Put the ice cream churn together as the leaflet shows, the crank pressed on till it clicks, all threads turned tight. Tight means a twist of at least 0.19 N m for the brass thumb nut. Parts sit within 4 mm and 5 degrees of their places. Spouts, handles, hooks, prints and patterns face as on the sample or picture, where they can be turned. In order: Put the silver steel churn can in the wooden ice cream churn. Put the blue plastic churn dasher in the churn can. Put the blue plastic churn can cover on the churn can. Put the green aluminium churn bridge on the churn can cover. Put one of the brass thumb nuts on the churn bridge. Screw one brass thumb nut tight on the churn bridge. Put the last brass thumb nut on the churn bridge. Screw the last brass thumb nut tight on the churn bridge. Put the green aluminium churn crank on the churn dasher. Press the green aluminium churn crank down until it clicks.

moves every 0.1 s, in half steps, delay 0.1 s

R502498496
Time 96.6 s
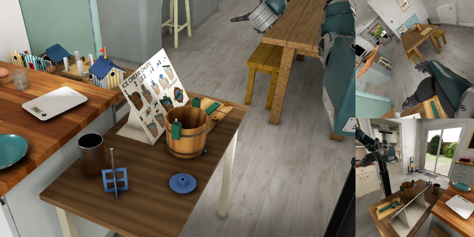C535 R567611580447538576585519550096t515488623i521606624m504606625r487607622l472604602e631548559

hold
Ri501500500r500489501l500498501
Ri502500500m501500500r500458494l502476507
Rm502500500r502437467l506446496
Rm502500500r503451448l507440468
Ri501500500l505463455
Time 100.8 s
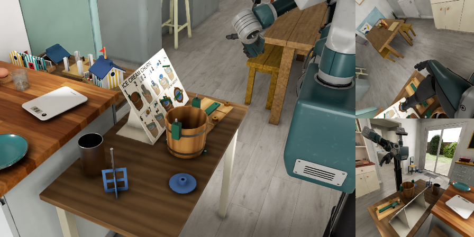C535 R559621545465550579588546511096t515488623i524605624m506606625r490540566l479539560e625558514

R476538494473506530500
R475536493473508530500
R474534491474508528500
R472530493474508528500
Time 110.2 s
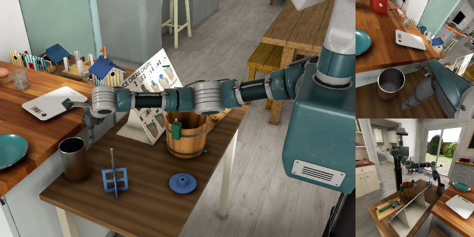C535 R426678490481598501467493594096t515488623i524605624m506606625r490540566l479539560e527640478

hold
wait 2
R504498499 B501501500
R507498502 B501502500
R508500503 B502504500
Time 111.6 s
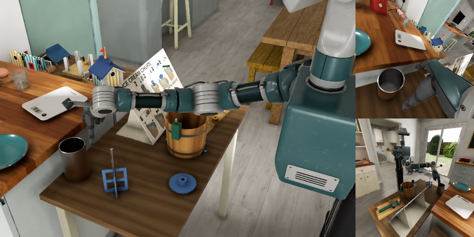C535 R426678490481598501468493594096t515488623i524605624m506606625r490540566l479539560e526642481

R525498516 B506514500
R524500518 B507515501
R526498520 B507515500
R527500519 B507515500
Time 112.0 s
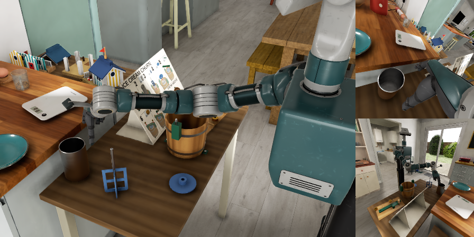C535 R426678489481598501467493594096t515488623i524605624m506606625r490540566l479539560e525645481

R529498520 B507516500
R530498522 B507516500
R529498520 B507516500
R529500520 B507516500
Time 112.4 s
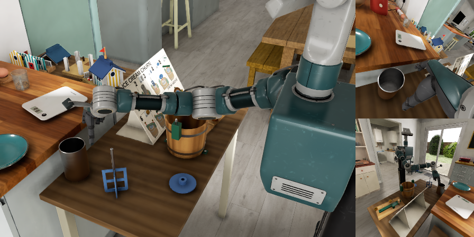C535 R426678490481598501467493594096t515488623i524605624m506606625r490540566l479539560e525647481

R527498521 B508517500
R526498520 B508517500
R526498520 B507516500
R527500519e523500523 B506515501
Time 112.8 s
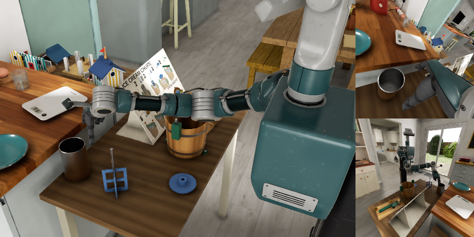C535 R426678490481598501467493594096t515488623i524605624m506606625r490540566l479539560e525648481

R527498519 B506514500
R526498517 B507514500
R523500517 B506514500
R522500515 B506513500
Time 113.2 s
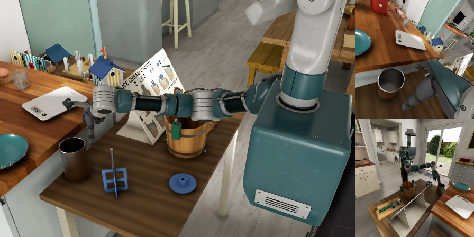C535 R426678490481598501467493594096t515488623i524605624m506606625r490540566l479539560e525649481

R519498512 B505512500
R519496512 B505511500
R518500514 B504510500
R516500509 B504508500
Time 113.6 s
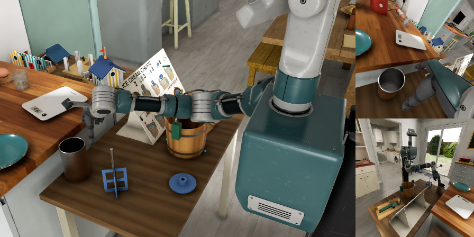C535 R426678489481598501467493594096t515488623i524605624m506606625r490540566l479539560e525650480

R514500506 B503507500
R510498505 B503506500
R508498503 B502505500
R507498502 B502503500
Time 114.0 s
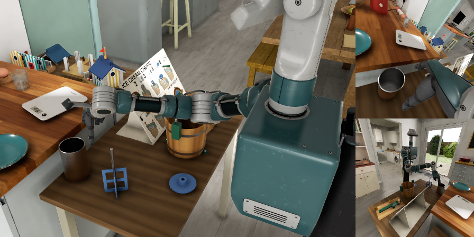C535 R426678489481598501467493594096t515488623i524605624m506606625r490540566l479539560e525650479

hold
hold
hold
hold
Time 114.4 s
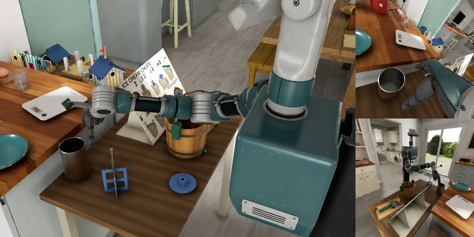C535 R426678490481598501467493594096t515488623i524605624m506606625r490540566l479539560e525650479

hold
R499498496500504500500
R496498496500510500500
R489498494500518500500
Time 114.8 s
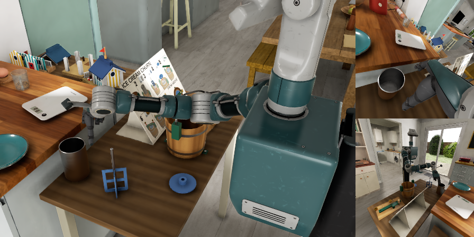C535 R425678489481598501470493595096t515488623i524605624m506606625r490540566l479539560e523650479

R484500491500524500500
R478500487500530500500
R478500487501534499500
R477498489501536499500
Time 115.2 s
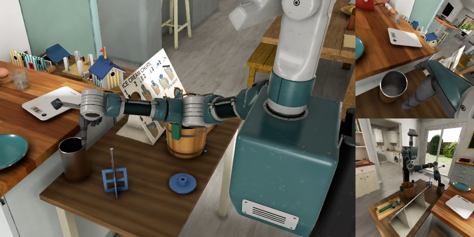C535 R421678488482598505490493599096t515488623i524605624m506606625r490540566l479539560e515649472

R477500489501536499500
R477500489501538501500
R478500487500538500500
R477498489500536500500
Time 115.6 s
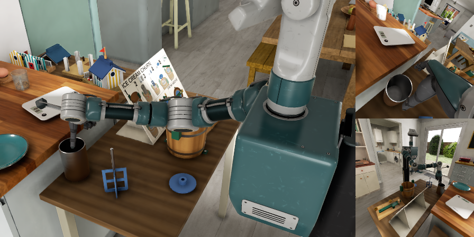C535 R416679486484598510516493598096t515488623i524605624m506606625r490540566l479539560e504645462

R477498489501534499500
R479498489501532499500
R484498491500530500500
R488500492501522501500
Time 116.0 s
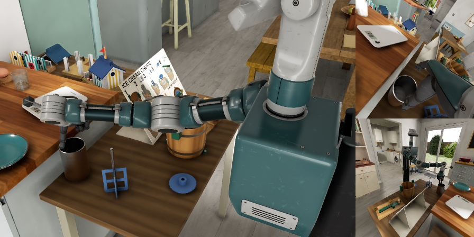C535 R412679484487598513538493592096t515488623i524605624m506606625r490540566l479539560e493637451

R495498494501514501500
R499498496e482476486
R502498496500502500500e490482495
R503498497
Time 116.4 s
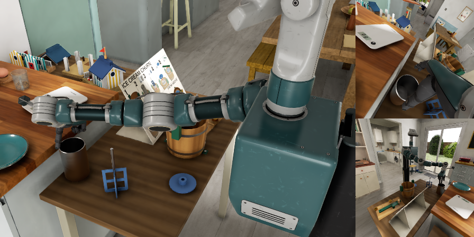C535 R411679484487598514544493590096t515488623i524605624m506606625r490540566l479539560e490633447

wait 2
R503498497
R503500497
R503506497
R503516497
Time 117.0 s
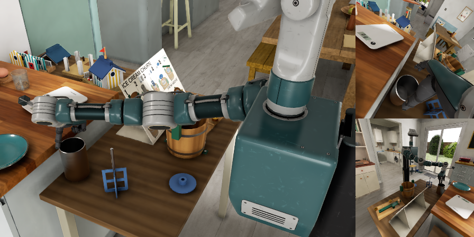C535 R411679484487598514544493589096t515488623i524605624m506606625r490540566l479539560e490632448

R503528497
R503534497e490490485
R503536497e488484487
R504532499500500500500
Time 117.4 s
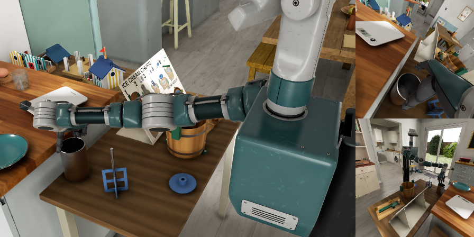C535 R411685484488598514544492589096t515488623i524605624m506606625r490540566l479539560e489631446

R503530497
R504528496
R506524495
R509518495
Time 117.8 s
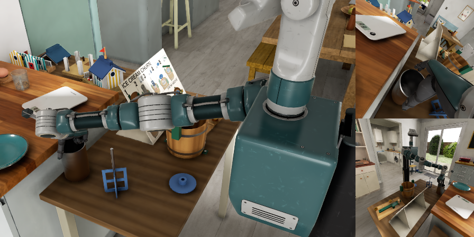C535 R410691484488598514544493589096t515488623i524605624m506606625r490540566l479539560e487630442

R507508496
hold
hold
R506498498
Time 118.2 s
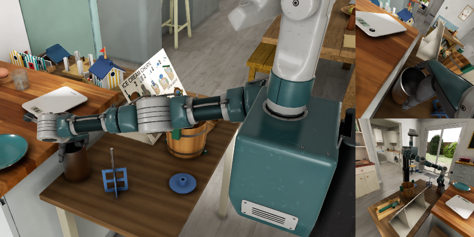C535 R411694484488598514544492589096t515488623i524606624m506606625r490540566l479539560e487630440

Rt500505501i500497501m500495500
hold
Rt500504501m500495500
Rt500507501m500495500
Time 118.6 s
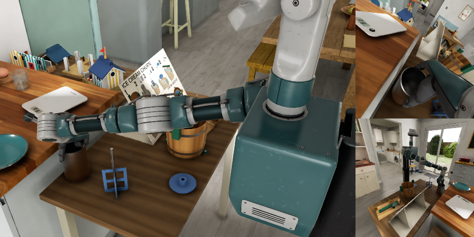C535 R411694484488598514544492589096t515492624i524604625m506601625r490540566l479539560e486630439

Rt500502501m500495500
Rm500495500
Rm500495500
Rt500508501i500496501m500498500
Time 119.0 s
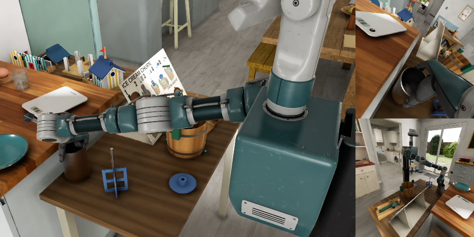C535 R411694484488598514544492589095t515491624i524604625m506597625r490540566l479539560e486630439

Rt501520503i499490503m500493500r500500497l500500498
Rt501531503i499485504m500487500l501500497
Rt501529501i499483503m500484499r500500497
Rt501528501i499481503r500500497l501501497
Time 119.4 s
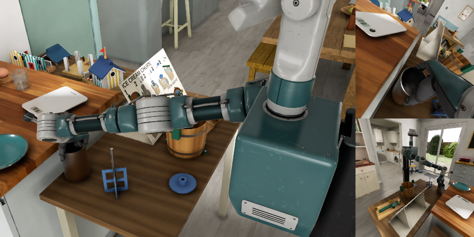C535 R411694484488598514544492590087t515498625i524603625m506596625r490540563l479539557e486630439

Ri499483503r500500497
Ri499486503r500500497l500500498
Rr500500497l500500498
R504492496
R503482497r500501498l500501498
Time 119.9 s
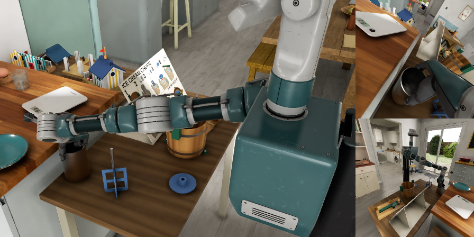C535 R411694484488598514544492589085t515498625i524601626m506596625r490540560l479540554e486630439

R504466499
R511450501
R520440501500498500500r499501498l500501498e524508567
R536442511e541512579
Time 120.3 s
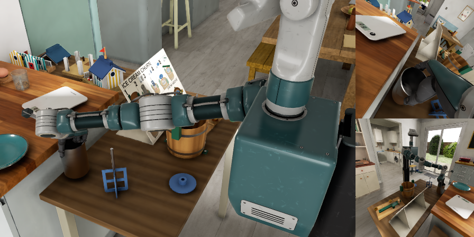C535 R411689485488598514544492589085t515498625i524602626m506596625r491541558l479541552e489632446

R554452516500496500500e551520588
R568458522500496500500r500502499
R579452529500494500500
R590446532500494500500
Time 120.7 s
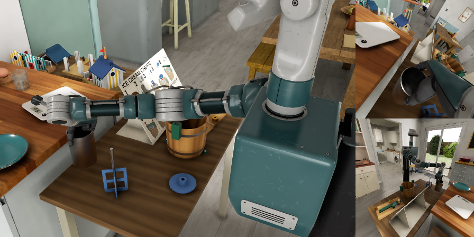C535 R420679488487598514542492590085t515498625i524602626m506596625r490542556l478542551e499636464

R596442535500494500500e582486593
R597442534500494500500e583446600
R598444536500494500500e586422597
R598446536499494499500e590422583
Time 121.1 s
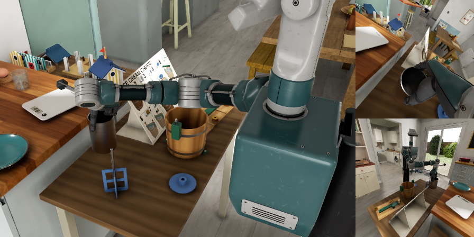C535 R439668496486598514538492592085t515498625i524602626m506596625r490543555l478542551e516634483

R598446536e591436566
R598444536499496499500e596448554
R598444536499494499500e598454544
R597442537500494500500e603448537
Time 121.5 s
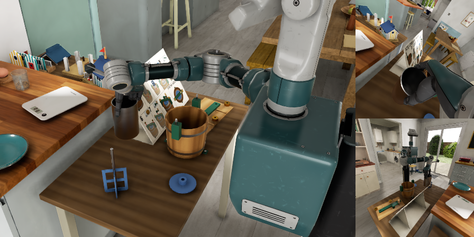C535 R461657505486598513534492594085t515498625i524602626m506596625r490543555l478542551e540619500

R598444536500494500500e606450529
R598444536500494500500
R597446534499494499500
R598446536500494500500
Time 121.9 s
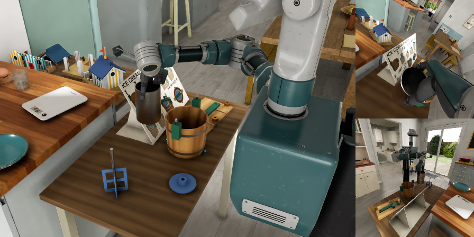C535 R481646513485598513530492595085t515498625i524602626m506596625r490543555l478542551e562610505

R600454537501494499500
R603468537501492499500
R596504535500492500500
R585538529500492500500
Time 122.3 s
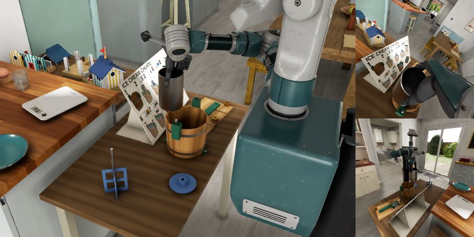C535 R499639520485598512526492596085t515498625i524602626m506596625r490543555l478542551e580607504

R556564517500492500500
R528568507501494499500
R508554501500496500500
R501534499
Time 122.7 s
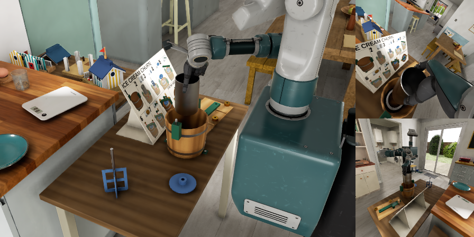C535 R512652525484598512520492598085t515498625i524602626m506596625r490543555l478542551e597605499

R502514496
hold
R502496496
hold
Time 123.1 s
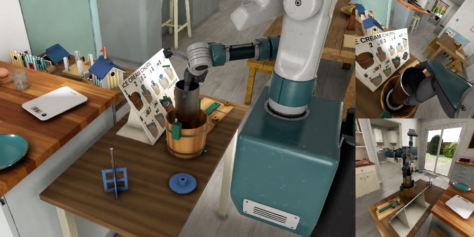C535 R512655525484598511520492598085t515498625i524601626m506596625r490543555l478542551e597605499

hold
hold
R500506497
R501522499i497485503
R503546497
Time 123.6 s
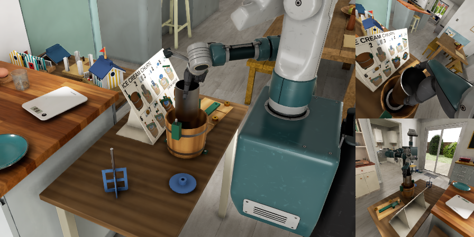C535 R511656525484598511520492598085t515498625i524602626m506596625r490543555l478542551e597605499

R503564497
R502576496
R500580497
R502580496
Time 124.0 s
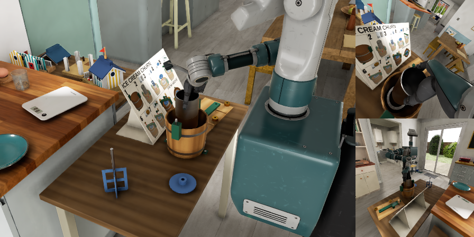C535 R512668526484598511520492598086t515498625i523602625m506596625r490543555l478542551e596607500

R503574497
R503554497
R503534497
R500512497
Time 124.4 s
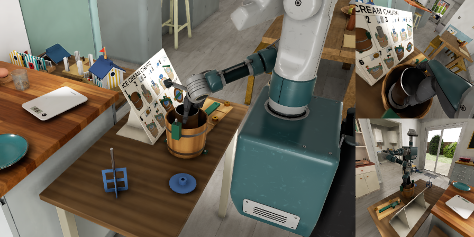C535 R512684526484598512519492598086t515498625i523602625m506596625r490543555l478542551e592610501

R502502496
R500496497
hold
hold
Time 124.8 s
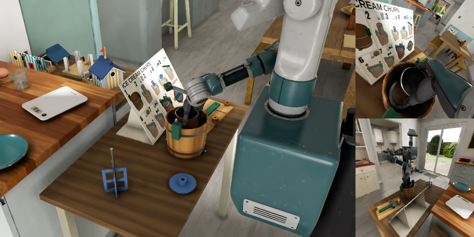C535 R511686526484598512519492598086t515498625i523602625m506596625r490543555l478542551e591611501

hold
hold
R500500497
R500504497t500526502i500485503m501485500
R502508496
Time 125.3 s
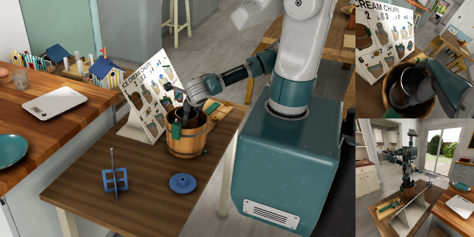C535 R511686526484598512519492598086t515498625i523602625m506596625r490543555l478542551e591611501

R502510496
R502510496
R500508497
R500508497
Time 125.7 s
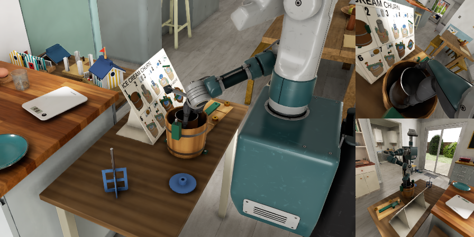C535 R511689526484598512519492598086t514497625i524601626m506596626r490543555l478542551e590612501

R500508497
R500508497
R500496497
R501496499t502527501i498486503
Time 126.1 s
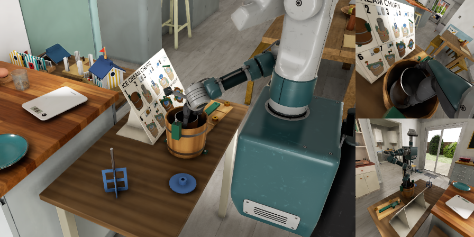C535 R511690526484598512519491598086t514497625i524601626m506596626r490543555l478542551e590612501

hold
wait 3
R502498496t501522502i498487503m500487500
Rt501509501i499495501m500494500
Rt500499500i500499500m500501500
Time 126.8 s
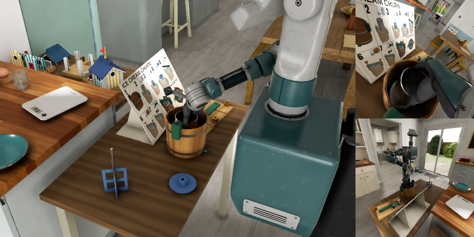C535 R511690526484598512519491598087t515497625i524603625m506596626r490543555l478542551e590612501

Ri500501500
Rt500499500i500502499m500502500
Rm500502500
Rt500497500i500501500m500505500
Rt500495499m500507500r500499502l500499501
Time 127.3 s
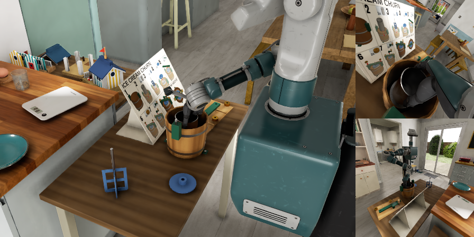C535 R511690526484598512519492598092t515494624i524604624m506599626r490543555l478542551e590612501

Rt501494498i500501500r500498506l500498505
Rt501496499m500503499r500499504l500499504
Rr500499506l501499506
Rt500500501r500499505
